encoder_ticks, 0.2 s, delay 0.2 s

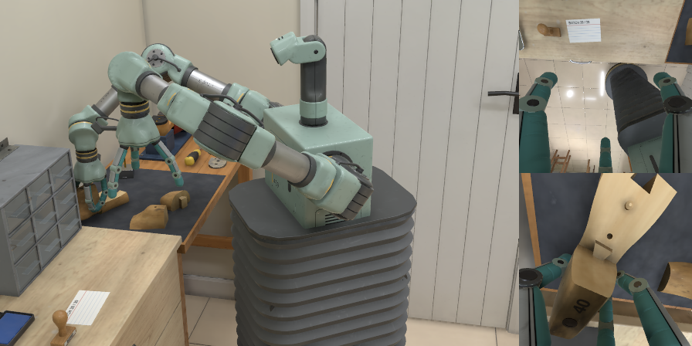R joints -56 139 16 82 -63 60 43, 526 -433 41, 0 2 -100, -63 78 2, 32, tips 0 -58 146, 4 5 147, -6 5 146. L joints 128 18 -97 87 -96 120 -62, 450 51 333, 0 0 -100, 0 -100 0, 142, tips 0 82 147, 71 -41 147, -71 -41 147. Torso joints 318. Base. Camera 657 1464 1001, -29 -86 -43, -94 33 -3
1416,3632,2234,2977,1333,2732,2533,32,0,-58,146,4,5,147,-6,5,146,3503,2249,950,3033,961,3418,1344,142,0,82,147,71,-41,147,-71,-41,147,318,0,0,2048

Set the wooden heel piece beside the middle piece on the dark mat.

1402,3631,2235,2978,1334,2712,2543,37,0,-28,142,-24,-14,122,21,-12,123,3503,2250,950,3034,960,3417,1345,142,0,82,147,71,-41,147,-71,-41,147,319,0,0,2048
